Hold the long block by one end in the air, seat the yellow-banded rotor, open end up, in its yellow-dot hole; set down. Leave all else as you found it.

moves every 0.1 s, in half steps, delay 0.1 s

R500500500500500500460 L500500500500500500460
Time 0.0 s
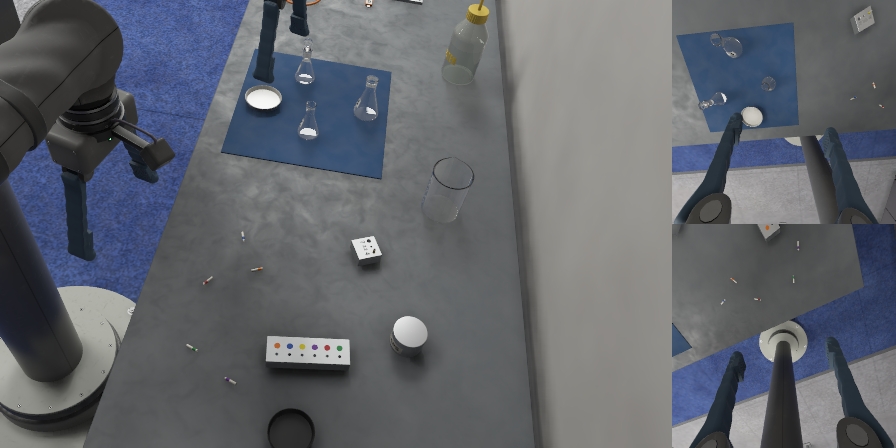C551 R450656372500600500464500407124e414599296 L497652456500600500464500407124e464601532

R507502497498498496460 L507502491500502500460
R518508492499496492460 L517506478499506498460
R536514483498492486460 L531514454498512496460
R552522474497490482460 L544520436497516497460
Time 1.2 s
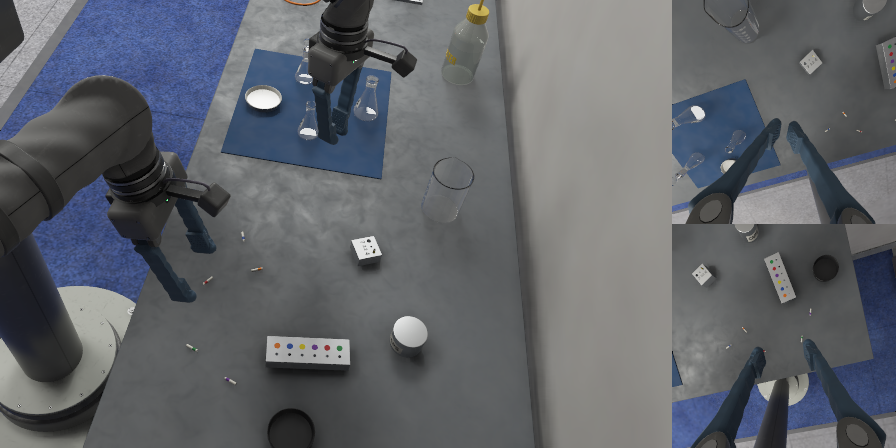C551 R481670357532595497483503402060e410606292 L524666418504600495441498419010e478612494

R581552466495488474500 L572560398497518493500
R577556467495488474500e490554491 L569564401497518493500
R574560471495486474500 L565570407497520493500
R571566472495486474500 L558576417494520492500
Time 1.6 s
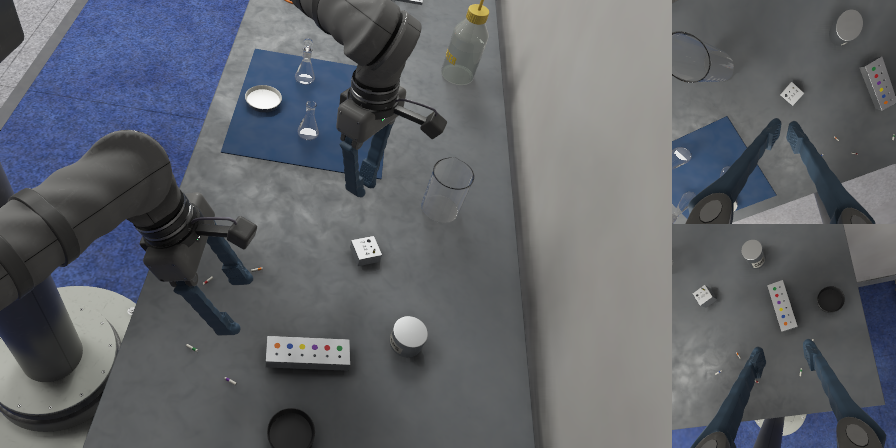C551 R494680352545589498491502400060e409614291 L535677401505600493432498426010e478619471

R562566478497486473500 L546576435496520491500
R550562485497486473500 L536574452496518491500
R535554492496488476500 L524564468497518493500
R524542496498488479500 L514554481497516493500
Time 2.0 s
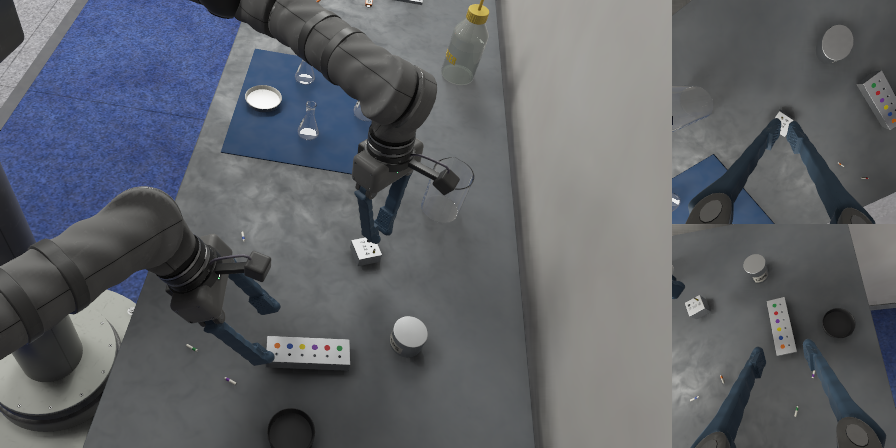C551 R502690349557582500499501400060e407623291 L541689393507599491425499434010e475624456

R513530499498492486500 L509536492
hold
L502508499499502498500
hold
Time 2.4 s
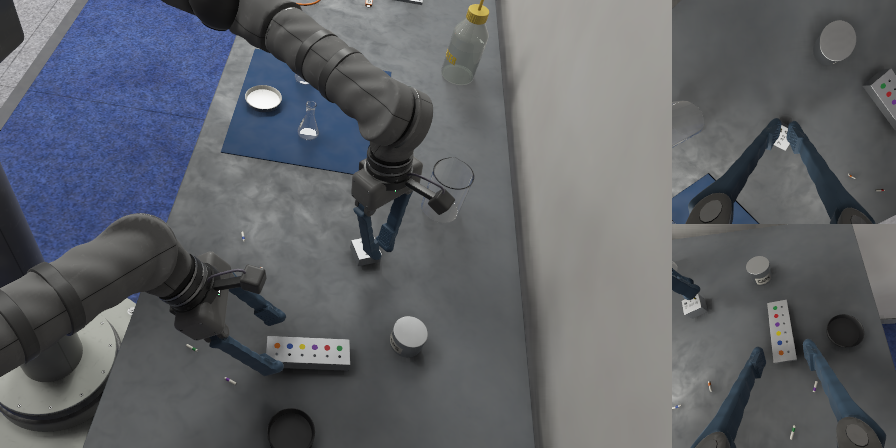C551 R503693349561579501502500400060e405626290 L541693392509599490422500437010e474626455

hold
hold
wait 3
R504504500500500500494 L503504501
R509510501 L503510501
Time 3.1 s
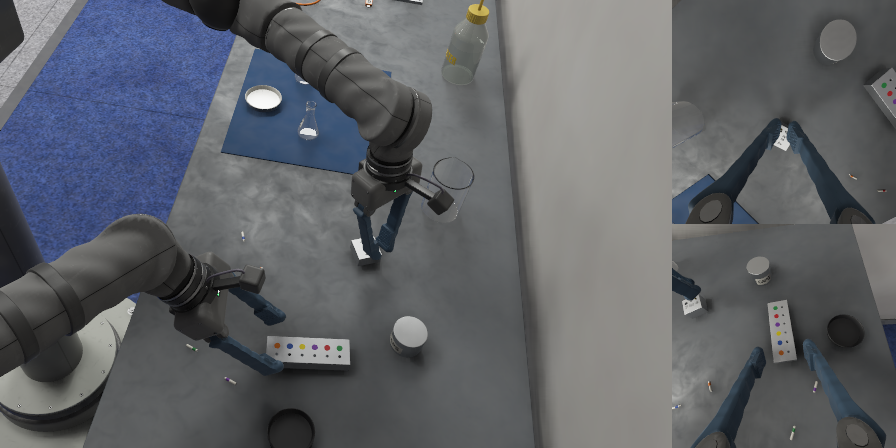C551 R504693349561579501502500400060e405627290 L542693393509599490422500437010e474626456

R512518502 L503516501
R510524502 L500520500
R507524501 L500518500
R504524500 L500514500
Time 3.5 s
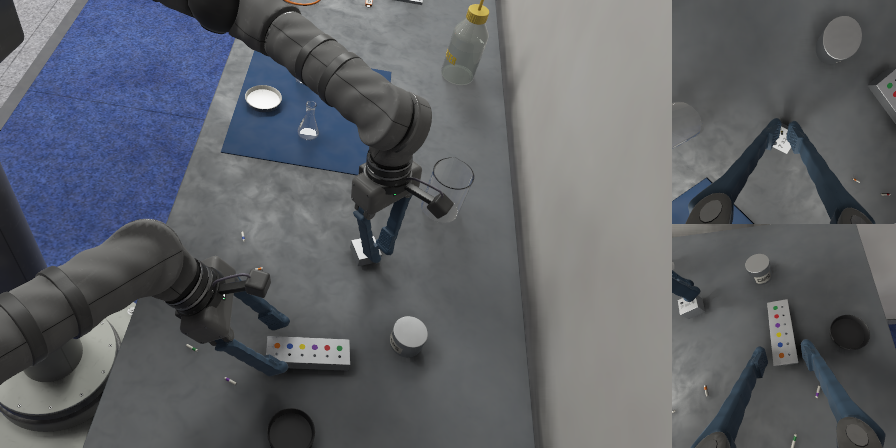C551 R505696349561579501502500400054e406628291 L542696393509599490422500437010e474628455

R504518500 L501510502
R503516501 L501508502
hold
hold
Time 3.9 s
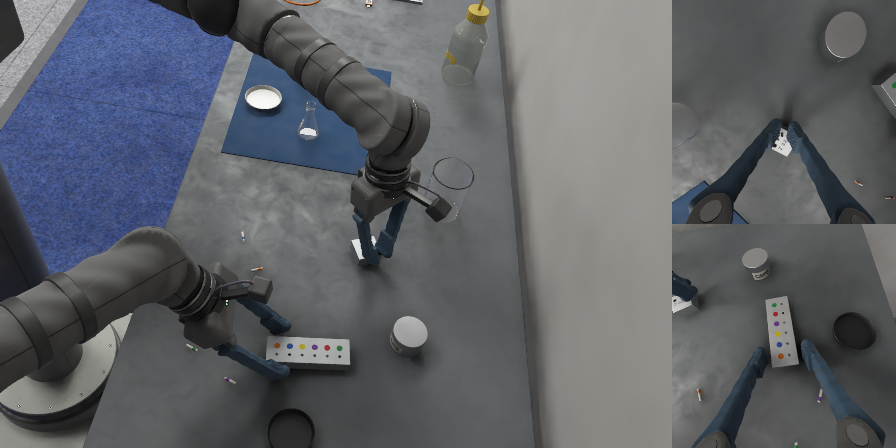C551 R506699349561579501502500400054e407630292 L542697393509599490422500437010e473628455

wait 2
R500500500500500500460 L500502500
R500500500500500500460 L500500500500500500495
R500500500500500500460 L500500500500500500495
R500500500500500500460 L500500500500500500495
